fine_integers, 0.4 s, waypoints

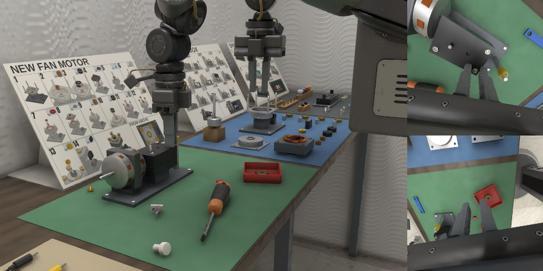R 391 -186 197, 0 0 -100, -100 -7 0, 18. L 531 -12 93, 0 0 -100, 27 -96 0, 15. Base. Camera 57 739 345, 45 -85 -26, -89 -46 -1
39099,-18632,19692,-23017,21379,-17,1755,53113,-1207,9250,-31066,-4346,-15,1486,0,0,0

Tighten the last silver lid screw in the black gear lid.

39061,-18605,19708,-23017,21379,-22,1755,53120,-1221,9173,-27492,-15180,-34,1486,-1,1,0
